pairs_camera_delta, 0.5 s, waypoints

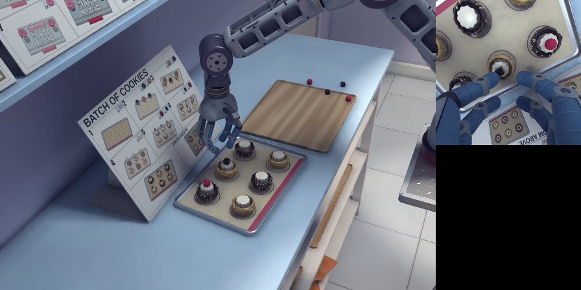R 4 -5 1290, 4 80 60, -85 34 -40, 21, tips 18 -18 146, 18 18 147, -18 18 146, -18 -18 147. Camera 1743, -5 -80 -60

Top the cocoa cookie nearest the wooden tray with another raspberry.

position x=+105 y=-106 z=+130 rotation rx=+0.2 ry=+6.5 rz=+4.8 grip=+1 thumb thumb_x=+0 thumb_y=+0 thumb_z=+0 index index_x=+0 index_y=+0 index_z=+0 middle middle_x=+0 middle_y=+0 middle_z=+0 ring ring_x=+0 ring_y=+0 ring_z=+0
